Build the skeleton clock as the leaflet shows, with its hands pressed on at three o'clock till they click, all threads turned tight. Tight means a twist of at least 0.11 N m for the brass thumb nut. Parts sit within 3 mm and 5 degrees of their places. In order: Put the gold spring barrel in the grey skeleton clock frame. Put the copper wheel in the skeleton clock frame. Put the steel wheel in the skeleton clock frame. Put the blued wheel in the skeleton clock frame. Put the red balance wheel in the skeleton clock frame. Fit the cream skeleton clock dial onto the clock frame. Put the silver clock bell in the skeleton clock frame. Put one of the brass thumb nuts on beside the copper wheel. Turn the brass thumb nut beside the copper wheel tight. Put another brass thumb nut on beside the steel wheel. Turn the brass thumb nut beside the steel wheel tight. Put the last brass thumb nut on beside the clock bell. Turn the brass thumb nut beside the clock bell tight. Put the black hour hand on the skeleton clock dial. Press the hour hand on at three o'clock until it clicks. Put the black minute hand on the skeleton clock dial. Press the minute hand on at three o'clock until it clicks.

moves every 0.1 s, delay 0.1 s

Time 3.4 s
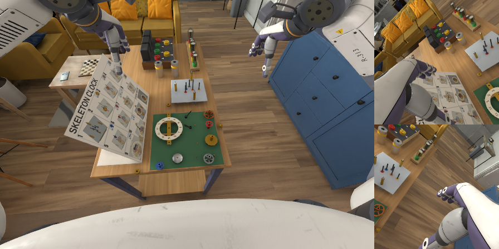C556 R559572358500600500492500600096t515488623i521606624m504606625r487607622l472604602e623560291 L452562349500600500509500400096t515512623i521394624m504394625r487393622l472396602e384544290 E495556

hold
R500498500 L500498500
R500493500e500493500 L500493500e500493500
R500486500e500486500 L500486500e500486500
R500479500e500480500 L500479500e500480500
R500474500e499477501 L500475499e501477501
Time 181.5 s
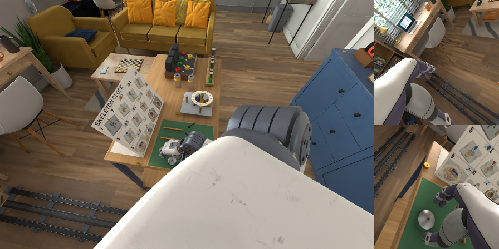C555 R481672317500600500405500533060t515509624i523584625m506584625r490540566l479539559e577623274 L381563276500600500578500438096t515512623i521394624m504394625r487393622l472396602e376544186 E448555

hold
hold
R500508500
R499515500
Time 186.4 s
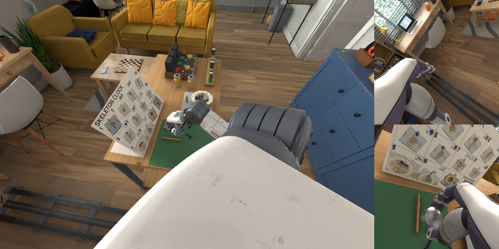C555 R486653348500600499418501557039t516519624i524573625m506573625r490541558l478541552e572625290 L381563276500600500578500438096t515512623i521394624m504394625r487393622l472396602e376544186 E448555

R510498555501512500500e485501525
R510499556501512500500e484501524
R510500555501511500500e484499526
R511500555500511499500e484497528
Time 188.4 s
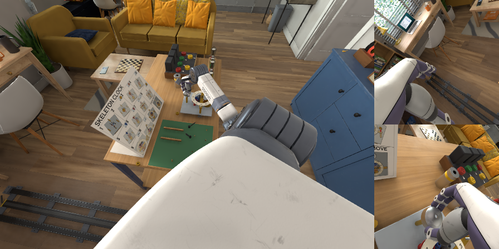C555 R499656418501600500455501589039t516519624i524573625m506573625r490541558l478541552e550619326 L381563276500600500578500438096t515512623i521394624m504394625r487393622l472396602e376544186 E448555

R500510499
R500511500
R500511500
R500508500
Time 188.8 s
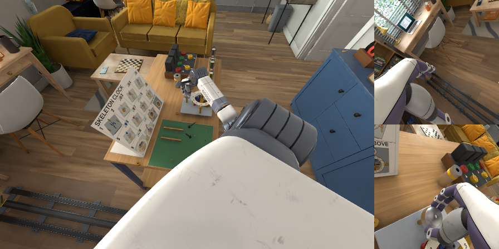C555 R499660418501600499455501589039t516519624i524573625m506573625r490541558l478541552e549620325 L381563276500600500578500438096t515512623i521394624m504394625r487393622l472396602e376544186 E448555

R500506500
R500504500
R500504500
hold
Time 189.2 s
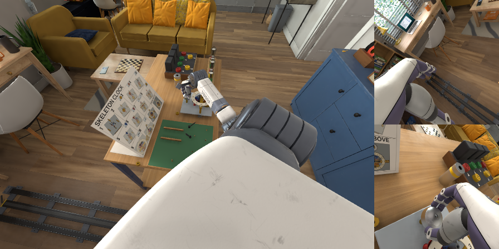C555 R499663418501600499455501589039t516519624i524573625m506573625r490541558l478541552e549620324 L381563276500600500578500438096t515512623i521394624m504394625r487393622l472396602e376544186 E448555

hold
hold
R500504500
R500509500
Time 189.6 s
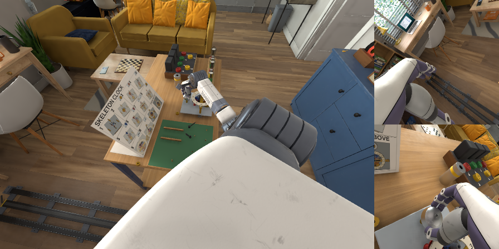C555 R499664418501600499455501589039t516519624i524573625m506573625r490541558l478541552e549620324 L381563276500600500578500438096t515512623i521394624m504394625r487393622l472396602e376544186 E448555

R500508500
R500503500
hold
hold
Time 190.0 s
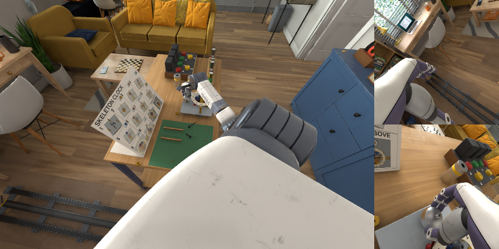C555 R499666418501600499455501589039t516519624i524572625m506573625r490541558l478541552e548620324 L381563276500600500578500438096t515512623i521394624m504394625r487393622l472396602e376544186 E448555

Rt500504499i499498500m500498499
Rt500499500i500499500m500499500
Rt500498500i500502500m500502500
R500499500t500496500i500505500m500505500
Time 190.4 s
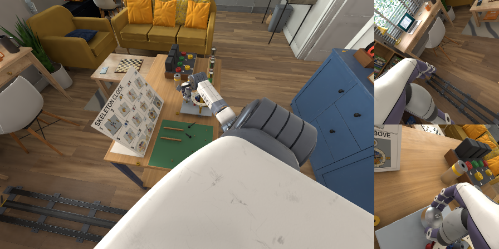C555 R499666418501600499455501589040t515518624i524573625m506573625r490541558l478541552e548620324 L381563276500600500578500438096t515512623i521394624m504394625r487393622l472396602e376544186 E448555

Rt500495500i500507500m500508500r500500502l500500502
Rt500496500m500506500l500499504
Rt500498500m500503500r500499506
Rl501498505
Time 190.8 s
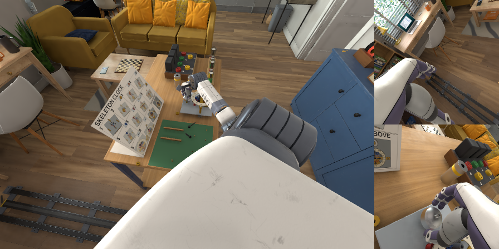C555 R499666418501600499455501589051t515513624i524579625m506580625r490541559l478541554e548620324 L381563276500600500578500438096t515512623i521394624m504394625r487393622l472396602e376544186 E448555

Rr500499504l501499503
Rr500500502l501499502
Rr500500502l500500501
R500499500
R500493500
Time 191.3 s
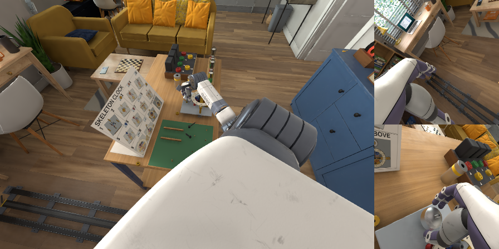C555 R499666418501600499455501589053t515513624i524580625m506581625r490540565l479539559e548620324 L381563276500600500578500438096t515512623i521394624m504394625r487393622l472396602e376544186 E448555

R500482500t500501500
R495475494
R486476481500499500500
R477485468500498500500
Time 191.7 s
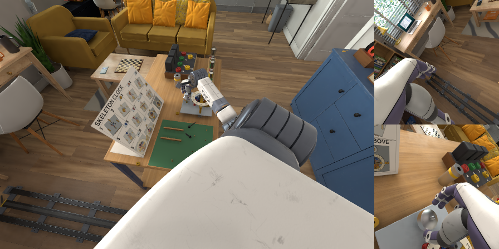C555 R499660417501600500455501589052t515513624i524580625m506581625r490540566l478539559e549620324 L381563276500600500578500438096t515512623i521394624m504394625r487393622l472396602e376544186 E448555

R472496461500497500500
R472511462499497500500
R477528469499497501500
R485537479500497501500
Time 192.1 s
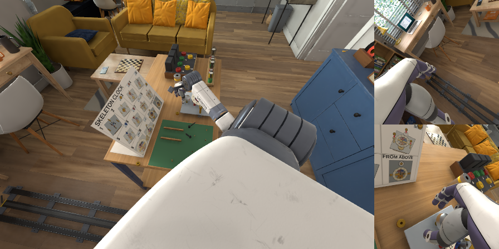C555 R489658403501600500452501588052t515513624i524580625m506581625r490540566l478539559e549624318 L381563276500600500578500438096t515512623i521394624m504394625r487393622l472396602e376544187 E448555

R492537489
R497526496500498500500
R499513499
R500504500
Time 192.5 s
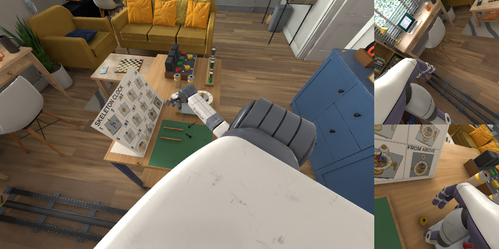C555 R484671397500600500449500586052t515513624i524580625m506581625r490540566l478539559e547627312 L381562276500600500578500438096t515512623i521394624m504394625r487393622l472396602e376544186 E448555

hold
hold
R500504500t500506500i500495500m500494500
R500508500t500510500m500489500
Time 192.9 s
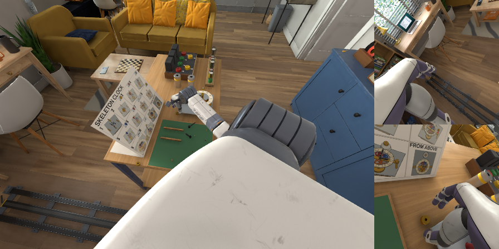C555 R484672397500600500448500586052t515513624i524580625m506581625r490540566l478539559e548627312 L381563276500600500578500438096t515512623i521394624m504394625r487393622l472396602e376544186 E448555

R499511499t500505500i500495500m500495500
R499511499t500504500i500495500m500495500
R499513500t500503500i500495500
R500514500i500499500
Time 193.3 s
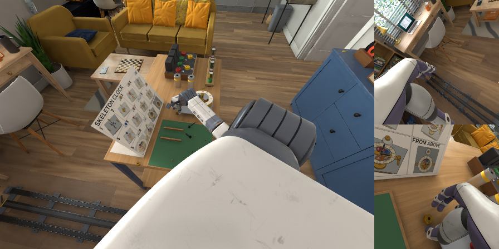C555 R484676397500600499448500586037t515521624i524573625m506573625r490540566l478539559e547628311 L381563276500600500578500438096t515512623i521394624m504394625r487393622l472396602e376544186 E448555

R500513500t500507499i499497500m500496499r500500497l501500498
R500510500t500502500i500498500m500498500r500501500l501500500
R500506500t500499500i500499500m500501500r500500501
Rm500502500
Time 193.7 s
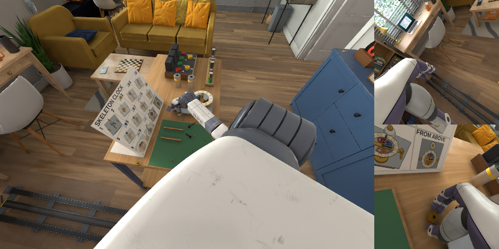C555 R484681397500600499448500586028t515526624i524570625m506568625r490540564l479539558e546628310 L381563276500600500578500438096t515512623i521394624m504394625r487393622l472396602e376544186 E448555

Rl500500501
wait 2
Rt500505500i500495500m500495500
hold
Rt500505500i500495500m500495500
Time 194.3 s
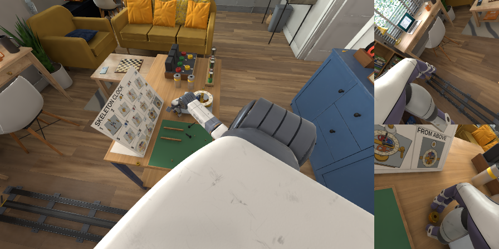C555 R484682397500600500448500586029t515525624i524569625m506569625r490540566l479539560e546628310 L381563276500600500578500438096t515512623i521394624m504394625r487393622l472396602e376544186 E448555

Rt500504500i500495500m500495500
Rt500504500i500495500m500495500
Rt500504500i500495500m500495500
Rt499499500i500495500m500501500
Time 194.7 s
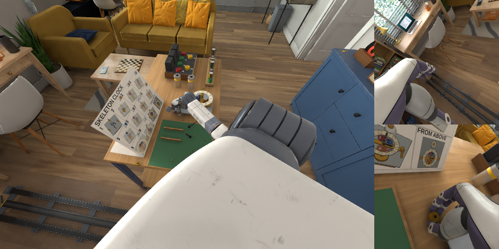C555 R484682397500600500448500586017t516530624i524562626m506562625r490540566l479539560e546628310 L381563276500600500578500438096t515512623i521394624m504394625r487393622l472396602e376544186 E448555

Rt500502499i500499499m500499499
Rt500507498i499498499m500497499r500500499l500500499
Rt501511498i499498499m500495499r500500497l501500497
R500499500t501508498m500496499
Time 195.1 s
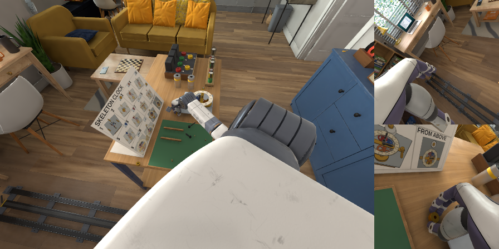C555 R484682397500600500448500586016t515530624i524560625m506562625r490540566l479539560e546628310 L381563276500600500578500438096t515512623i521394624m504394625r487393622l472396602e376544186 E448555

R500498500t501508498i499496499r500500497l501500497
R500495501m500495498r500500497l501500497
R500492501r500500497
R500489500r500500497l500500498
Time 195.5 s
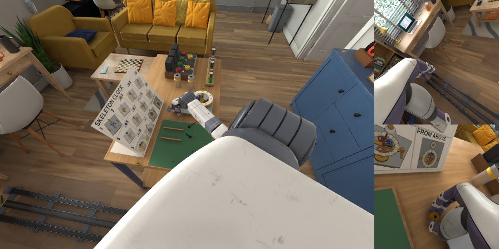C555 R484681397500600499448500586014t515532624i524560626m507561626r490540562l479539556e546628310 L381563276500600500578500438096t515512623i521394624m504394625r487393622l472396602e376544186 E448555

R500487499t501508498r500501497l500500498
R500486500l500501498
R500485501i499495499r500501498l500501498
R500488500t501509497i499495498r500501498
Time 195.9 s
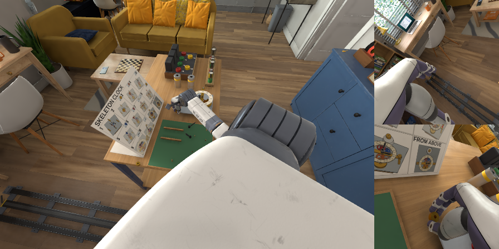C555 R484676397500600500448500586014t515532624i524560626m507561626r490540559l479540553e547628311 L381563276500600500578500438096t515512623i521394624m504394625r487393622l472396602e376544186 E448555

R500493500l500501499
Rm499494497r500501499
Rr499501499l500501499
Rr499501499
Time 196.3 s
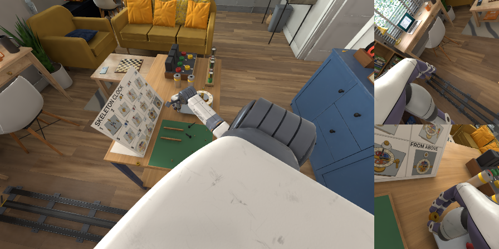C555 R484673397500600500448500586014t515532624i523560625m506561625r490541557l478541551e547628312 L381563276500600500578500438096t515512623i521394624m504394625r487393622l472396602e376544186 E448555

R500497500500499500500m500495498r500501499
R502483500500494500500
R505468499500487500500
R513458499500482500500
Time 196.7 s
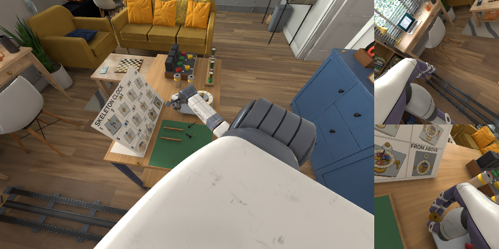C555 R484670397500600500446500584014t516531624i523560625m506560625r490542556l478541551e549627312 L381563276500600500578500438096t515512623i521394624m504394625r487393622l472396602e376544186 E448555

R521458498500480500500t501511497e530481515
R531465498500480500500
R540476497499480500500
R547488496499480500500t500511497
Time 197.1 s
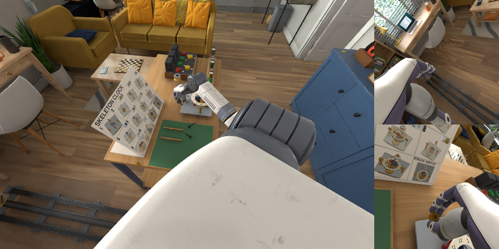C555 R492654396500600500426500567014t516532624i523560625m506561625r490543556l478541551e561620318 L381563276500600500578500438096t515512623i521394624m504394625r487393622l472396602e376544186 E448555

R549495496500480500500
R547501496500481500500
R543504497499483500500
R532509498499487500500
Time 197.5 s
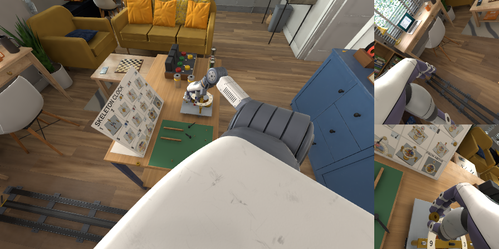C555 R511651395500600500410500544014t515532624i523560625m506561625r490543556l478541551e575612317 L381563276500600500578500438096t515512623i521394624m504394625r487393622l472396602e376544186 E448555

R519511499500491500500
R508509499
hold
R500501500
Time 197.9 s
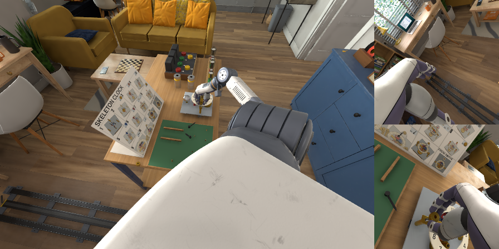C555 R521655394500600500405500531014t515532624i523560625m506561625r490543556l478541551e579610316 L381563276500600500578500438096t515512623i521394624m504394625r487393622l472396602e376544186 E448555

hold
hold
R500502500
R500505499
R500507499
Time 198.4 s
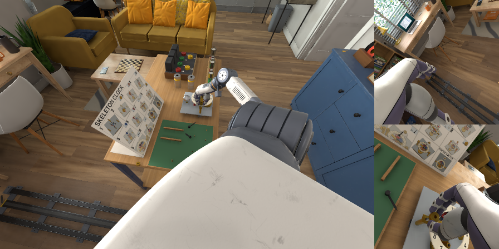C555 R521656394500600500405500532014t515532624i523560625m506561625r490543556l478541551e579610316 L381563276500600500578500438096t515512623i521394624m504394625r487393622l472396602e376544186 E448555

R500506500
R500505500
R500505500
hold
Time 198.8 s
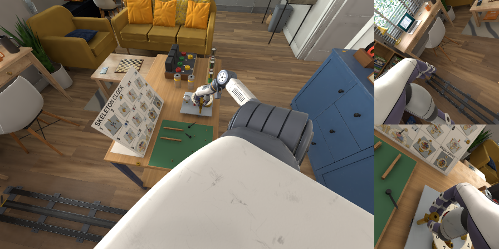C555 R521658394500600500405500532014t515532624i523560625m506561625r490543556l478541551e578611316 L381563276500600500578500438096t515512623i521394624m504394625r487393622l472396602e376544186 E448555

hold
R500500500
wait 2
R500501501t502515496i499493498m500492497
R499503502t502516495m500491496
R500502502500503500500i499492498
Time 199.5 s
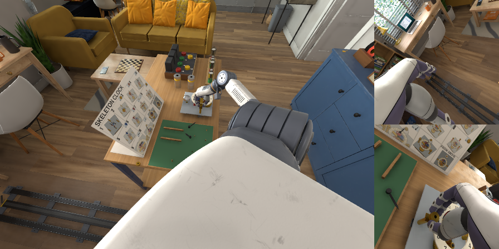C555 R521659394500600500405500532013t515532624i524560625m506561625r490543556l478541551e578611316 L381563276500600500578500438096t515512623i521394624m504394625r487393622l472396602e376544186 E448555

R500500502500508500500
R500501501500519500500e498510486
R500501501500530500500
R500501501500543500500e489523471
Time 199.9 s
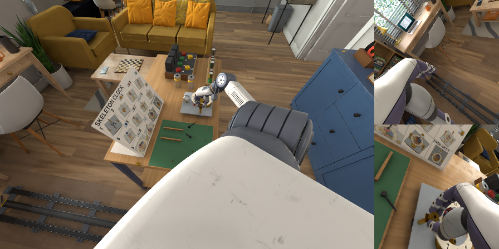C555 R521659394500600499412501548013t516532624i524559625m507560624r490543556l478541551e577613313 L381563276500600500578500438096t515512623i521394624m504394625r487393622l472396602e376544186 E448555

R500501501500553500500
R500500501501558500500e460535469
R500500501501559499500
R500501501500560499500
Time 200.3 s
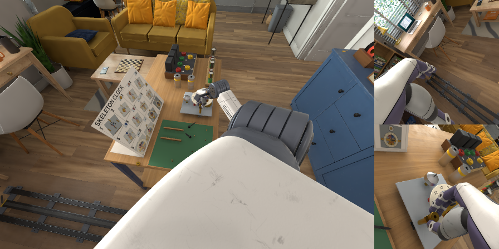C555 R520659394499600499466500594013t516532624i524559625m507560624r490543556l478541551e569624302 L381563276500600500578500438096t515512623i521394624m504394625r487393622l472396602e376544187 E448555

R500500501500560500500
R500500501500560500500
R500501501499560499500e444504516
R500501501499559499500e452496525
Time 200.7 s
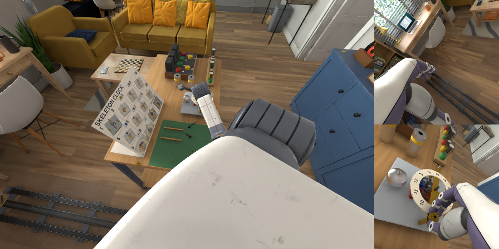C555 R521659394498600500546501589013t516532624i524559625m507560624r490543556l478541551e542633297 L381563276500600500578500438096t515512623i521394624m504394625r487393622l472396602e376544187 E448555

R501500501500558499500
R500500500500551499500
R500500500499540499500
R500500500499523499500
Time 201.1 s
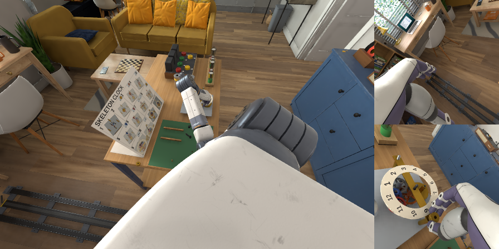C555 R521659394499600501594500534013t515532624i524558625m507560624r490543556l478541551e523631306 L381563276500600500578500438096t515512623i521394624m504394625r487393622l472396602e376544186 E448555

R500500500499509500500
hold
hold
hold
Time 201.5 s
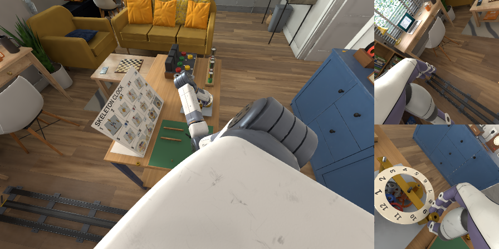C555 R520659394499600500598501521013t515532624i524558625m507560625r490543556l478541551e517629310 L381563276500600500578500438096t515512623i521394624m504394625r487393622l472396602e376544186 E448555

Rt501509498i499497499m500496499
Rt500499500i500499500m500499500
R500499500t500498500i500502500m500502500
Rt500497500i500504500m500504500
hold
R500500500i500502500
Ri500503500r500500503l500499504
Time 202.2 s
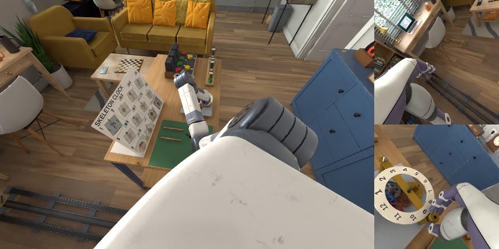C555 R521659394499600500598501521020t515528624i524563625m507564625r490543556l478541551e517629310 L381563276500600500578500438096t515512623i521394624m504394625r487393622l472396602e376544186 E448555

Rr500499503l500499503
R501500500r500498507l501498505
R502498501m500501500r500499504l500500503
R503497504500498500500r500500504l500500503
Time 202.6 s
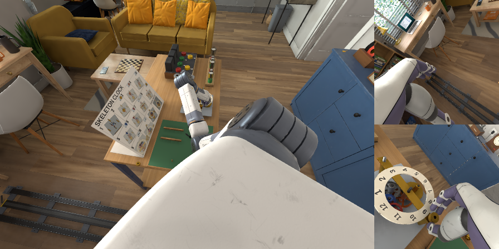C555 R521659394499600500598501521022t515528624i524565625m507565625r490541561l478540555e517629310 L381563276500600500578500438096t515512623i521394624m504394625r487393622l472396602e376544186 E448555

R504498508500493500500r500500502l500500503
R506500511500490500500t501501500r500500502l500500502
R509500511500488500500t501503500r500500502l501500501
R512500508500488500500l501499501
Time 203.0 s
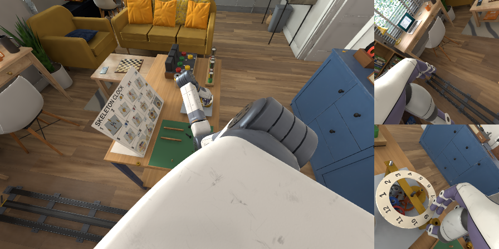C555 R522658398499600500595501530026t515525625i524565625m507565625r490541564l478540558e520629311 L381563276500600500578500438096t515512623i521394624m504394625r487393622l472396602e376544186 E448555

R515501505500488500500t500506499r500499501
R514501500500489500500t498508498e521505493
R512500496500489500500
R507500492500488499500t494505499
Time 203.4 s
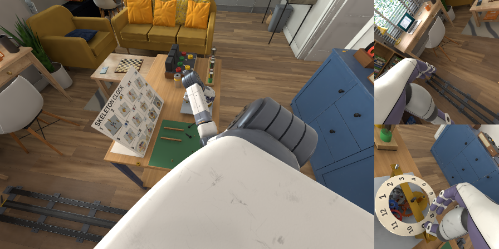C555 R527658399499600500589501545021t520529624i524565625m507566625r490540566l479539559e526630310 L381563276500600500578500438096t515512623i521394624m504394625r487393622l472396602e376544186 E448555

R500500489500488500500t496501500
R494501489500488500500t499498501
R489501491500488500500t500496501
R486501494500488500500t501494501
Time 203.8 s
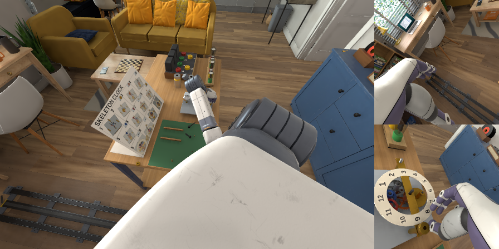C555 R527658396500600500581500559016t514534623i524565625m507566625r490540566l479539559e531632305 L381563276500600500578500438096t515512623i521394624m504394625r487393622l472396602e376544186 E448555

R484501497500488500500t502491502
R485501502500489500500t505490502
R486500508500489501500t507492502
R491500512500489501500t507496501
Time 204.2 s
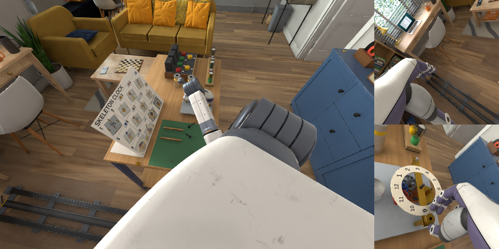C555 R522659395500600500570500572025t513525625i524565625m507566625r490540566l479539559e533633302 L381563276500600500578500438096t515512623i521394624m504394625r487393622l472396602e376544187 E448555

R497500514500488500500t504500500
R503500514500488500500t500503499
R507500513501488500500t498504499
R510500510501489500500t497505499
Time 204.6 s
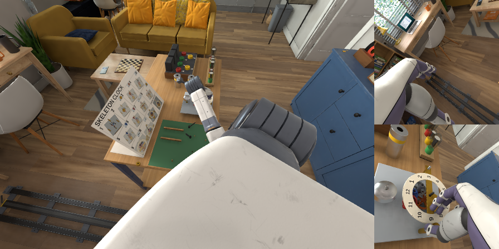C555 R521659400500600499557501582026t518524625i524565625m507566625r490540566l479539559e536632305 L381563276500600500578500438096t515512623i521394624m504394625r487393622l472396602e376544186 E448555

R511501505500489500500t496504499
R511501500500489500500t495504499
R510500495500488500500t493503500
R506500489500488500500t495500500
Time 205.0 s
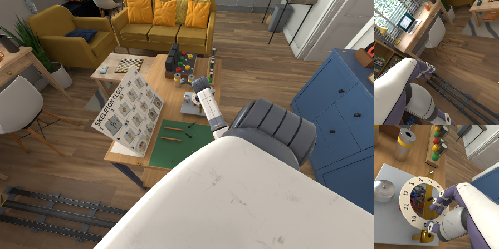C555 R525659402500600500544500590020t516531624i524565625m507566625r490540566l479539559e543631305 L381563276500600500578500438096t515512623i521394624m504394625r487393622l472396602e377544186 E448555

R500500486500488500500
R495501486500488500500t498497501e516500488
R491501488500489500500t500496501e514499491
R488501492500489500500t502494501
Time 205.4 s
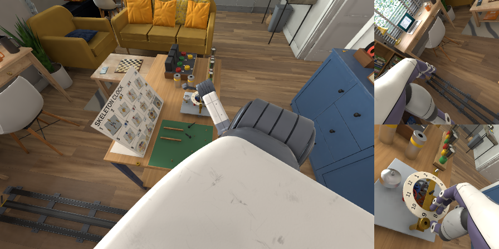C555 R524659397500600500528500596018t510532624i524565625m507566625r490540566l479539559e549631300 L381563276500600500578500438096t515512623i521394624m504394625r487393622l472396602e376544186 E448555

R487500497500488501500t504496501
R487500502500488501500t506497501
R488500507500489500500t507500501
R491500511500489500500t506502500
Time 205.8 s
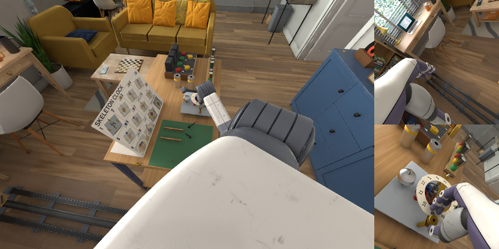C555 R519659396500600500512500599027t512524625i524565625m507566625r490540566l479539559e553631300 L381563276500600500578500438096t515512623i521394624m504394625r487393622l472396602e376544187 E448555

R495500514500489500500t504505499
R500500515500489500500t502506499
R505500514500489500500t500506499
R508500509500488500500t498504499
